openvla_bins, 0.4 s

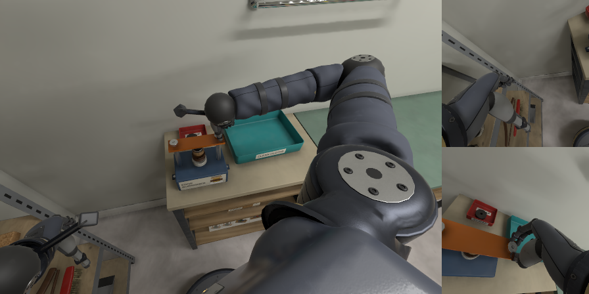R -8 -45 648, 1 63 77, 7 -77 63, 16, tips 8 29 123, 24 61 125, 6 60 124, -10 42 56, -22 41 51. L -341 224 444, 0 64 77, 68 56 -47, 96, tips 15 12 123, 21 -106 124, 4 -106 125, -13 -107 122, -28 -104 102. Base. Head -43 50. Camera 686, 0 -64 -77

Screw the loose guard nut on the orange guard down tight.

128 128 128 127 128 128 10 114 103 138 131 142 133 129 139 133 128 128 127 128 128 128 128 128 128 128 128 128 255 128 128 128 128 128 128 128 128 128 128 128 128 128 128 128 128 128 128 128 128
